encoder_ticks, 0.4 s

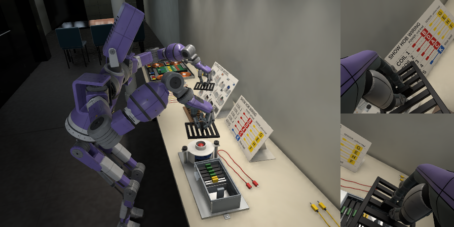R joints 112 66 -56 101 78 -84 23, 545 -320 367, 0 0 -100, 99 15 0, 5, tips 15 36 124, 23 56 126, 6 57 125, -11 43 56. L joints 106 73 -68 107 74 -67 27, 539 320 273, 0 0 -100, -99 15 0, 5, tips 16 -37 124, 24 -57 125, 7 -57 125, -10 -43 55. Torso joints 404. Base. Camera 573 -1128 883, -16 86 -49, 99 15 -6
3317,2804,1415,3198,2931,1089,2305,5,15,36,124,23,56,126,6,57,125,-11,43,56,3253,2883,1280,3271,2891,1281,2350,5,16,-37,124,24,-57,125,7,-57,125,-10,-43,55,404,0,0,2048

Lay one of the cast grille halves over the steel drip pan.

3318,2803,1416,3199,2931,1086,2306,0,18,55,118,21,44,122,6,50,121,-11,43,56,3253,2884,1280,3271,2892,1281,2348,0,17,-52,118,22,-50,123,6,-49,122,-10,-43,55,405,-5,-56,2021
